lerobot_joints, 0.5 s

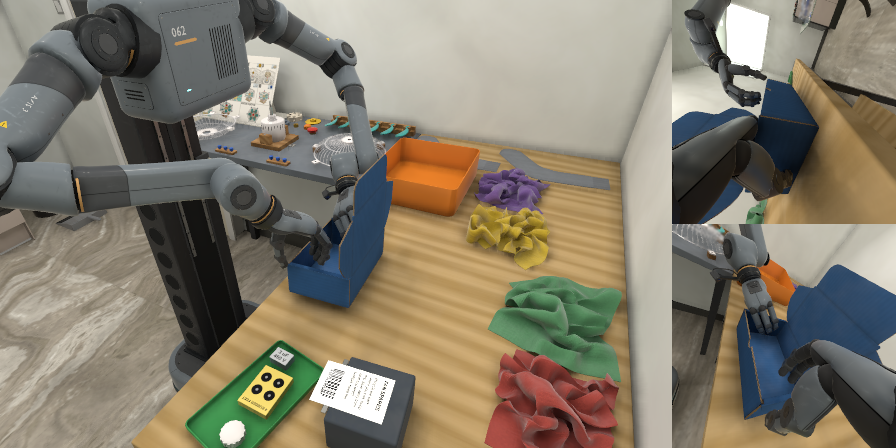R joints 11 68 -48 130 48 -43 4, 421 -150 116, -1 -1 -100, 57 82 -1, 52, tips 17 13 124, 27 81 125, 6 81 125, -16 81 121. L joints 30 57 -76 93 -135 -13 146, 451 68 25, 64 -22 -74, -5 95 -32, 10, tips 14 -38 121, 25 -62 124, 6 -65 124, -15 -69 121. Torso joints 771. Base. Camera 827 -689 639, -42 72 -55, 88 48 -4
{"right_j1.pos": 11.3, "right_j2.pos": 68.2, "right_j3.pos": -47.8, "right_j4.pos": 129.7, "right_j5.pos": 47.6, "right_j6.pos": -42.8, "right_j7.pos": 4.4, "right_grip.pos": 54, "right_thumb_x.pos": 16.9, "right_thumb_y.pos": 12.5, "right_thumb_z.pos": 123.7, "right_index_x.pos": 26.6, "right_index_y.pos": 80.6, "right_index_z.pos": 124.5, "right_middle_x.pos": 5.6, "right_middle_y.pos": 80.7, "right_middle_z.pos": 124.9, "right_ring_x.pos": -15.7, "right_ring_y.pos": 81.4, "right_ring_z.pos": 121.4, "left_j1.pos": 29.6, "left_j2.pos": 57.1, "left_j3.pos": -76.0, "left_j4.pos": 93.3, "left_j5.pos": -134.7, "left_j6.pos": -13.4, "left_j7.pos": 146.5, "left_grip.pos": 10, "left_thumb_x.pos": 14.3, "left_thumb_y.pos": -37.7, "left_thumb_z.pos": 121.4, "left_index_x.pos": 24.9, "left_index_y.pos": -62.3, "left_index_z.pos": 124.4, "left_middle_x.pos": 5.6, "left_middle_y.pos": -65.1, "left_middle_z.pos": 124.4, "left_ring_x.pos": -14.5, "left_ring_y.pos": -68.6, "left_ring_z.pos": 121.3, "t1.pos": 770.9, "forward.pos": 0.0, "left.pos": 0.0, "turn_left.pos": 0.0}

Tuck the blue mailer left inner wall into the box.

{"right_j1.pos": 15.7, "right_j2.pos": 70.0, "right_j3.pos": -49.2, "right_j4.pos": 127.9, "right_j5.pos": 57.4, "right_j6.pos": -42.1, "right_j7.pos": -4.7, "right_grip.pos": 54, "right_thumb_x.pos": 16.6, "right_thumb_y.pos": 12.9, "right_thumb_z.pos": 123.5, "right_index_x.pos": 26.2, "right_index_y.pos": 81.5, "right_index_z.pos": 125.2, "right_middle_x.pos": 5.6, "right_middle_y.pos": 80.8, "right_middle_z.pos": 124.9, "right_ring_x.pos": -16.1, "right_ring_y.pos": 81.6, "right_ring_z.pos": 121.4, "left_j1.pos": 29.5, "left_j2.pos": 56.7, "left_j3.pos": -76.1, "left_j4.pos": 92.5, "left_j5.pos": -135.1, "left_j6.pos": -13.9, "left_j7.pos": 146.4, "left_grip.pos": 14, "left_thumb_x.pos": 14.3, "left_thumb_y.pos": -35.4, "left_thumb_z.pos": 121.4, "left_index_x.pos": 24.8, "left_index_y.pos": -64.8, "left_index_z.pos": 124.5, "left_middle_x.pos": 5.6, "left_middle_y.pos": -66.1, "left_middle_z.pos": 124.4, "left_ring_x.pos": -14.6, "left_ring_y.pos": -67.5, "left_ring_z.pos": 121.3, "t1.pos": 770.8, "forward.pos": 0.0, "left.pos": 0.0, "turn_left.pos": 0.0}
